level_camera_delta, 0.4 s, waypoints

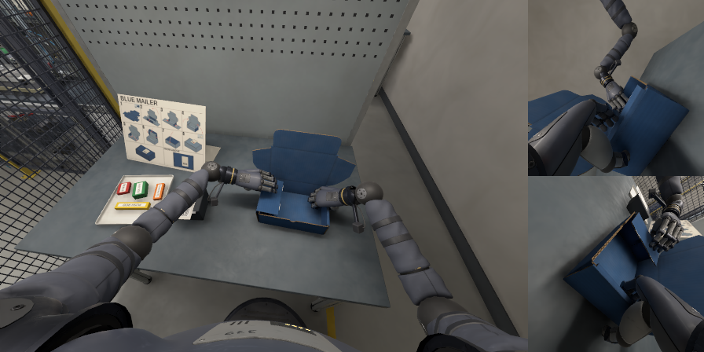R 235 660 379, 14 95 29, -97 8 23, 45, tips 15 14 125, 23 68 123, 4 79 125, -13 79 121, -27 82 109. L 13 604 422, 60 77 23, -78 50 37, 54, tips 15 -13 124, 21 -83 125, 4 -80 125, -12 -77 122, -27 -79 109. Base. Head 4 51. Camera 680, 0 78 63, 100 0 0

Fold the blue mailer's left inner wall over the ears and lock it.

R507515497498500496502t500500500i501505502r500500500l499500500 L501502502500500500499t500500500i500502500m500499500r500501500l500501500 B500500500
